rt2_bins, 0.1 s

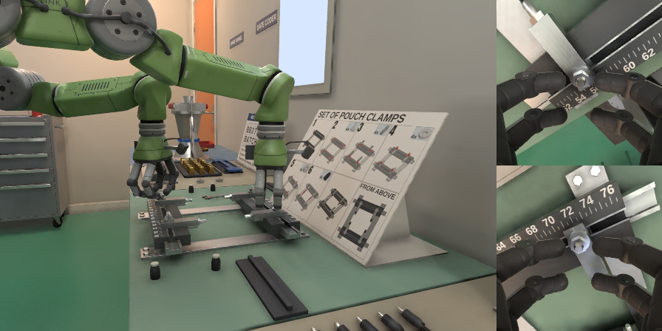R 600 -75 58, 0 0 -100, -43 -90 0, 21, tips 18 -18 130, 18 19 131, -18 19 130, -18 -19 131. L 373 90 55, 0 0 -100, -64 -77 0, 22, tips 19 19 131, 18 -19 131, -18 -18 131, -18 18 131. Base. Camera 323 -712 273, 33 93 -18, 94 -33 1

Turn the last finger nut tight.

0 128 125 128 128 127 169 212 128 128 128 128 128 128 128 128 128 128 128 128 127 125 128 128 128 169 209 128 128 128 128 128 128 128 128 128 128 128 128 128 128 128
